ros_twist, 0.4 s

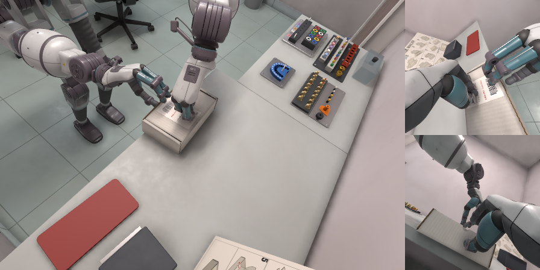R 630 -122 921, 90 12 -43, 42 6 90, 52, tips 23 20 153, 30 93 154, 6 93 154. L 725 -104 933, 11 12 -99, -27 96 9, 0, tips 18 -49 152, 30 -58 152, 5 -62 153. Base. Camera 926 -480 1498, -18 50 -85, 80 58 18

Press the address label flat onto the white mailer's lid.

right_twist: {linear: {x: -0.020, y: -0.001, z: 0.056}, angular: {x: 0.00, y: 0.00, z: 0.00}}
right_gripper: {position: 0.042}
right_thumb: {thumb_x: -0.001, thumb_y: 0.014, thumb_z: 0.000}
right_index: {index_x: 0.000, index_y: -0.013, index_z: 0.000}
right_middle: {middle_x: 0.000, middle_y: -0.014, middle_z: 0.000}
left_twist: {linear: {x: 0.000, y: -0.001, z: 0.000}, angular: {x: 0.00, y: 0.00, z: 0.00}}
left_gripper: {position: 0.000}
left_thumb: {thumb_x: 0.004, thumb_y: -0.038, thumb_z: -0.014}
left_index: {index_x: -0.002, index_y: 0.024, index_z: -0.010}
left_middle: {middle_x: 0.002, middle_y: 0.014, middle_z: -0.007}
cmd_vel: {linear: {x: 0.000, y: 0.000}, angular: {z: 0.000}}
